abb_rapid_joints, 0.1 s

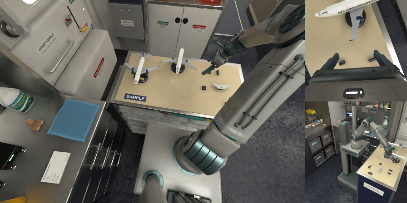R joints 30 34 18 101 16 46 81, 580 -66 118, 11 35 -93, 96 -29 0, 110. Torso joints 578. Base. Camera -14 162 689, 45 9 -89, 19 -98 0
MoveAbsJ [29.5,34.5,17.9,101.4,15.8,45.5,81.0], vmax, fine, tool0;
g_MoveTo 110.0;
Set_torso [577.9];
Set_base [0.0,0.0,0.0];

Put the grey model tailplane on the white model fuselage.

MoveAbsJ [34.6,32.3,17.5,108.8,25.3,36.2,84.6], vmax, fine, tool0;
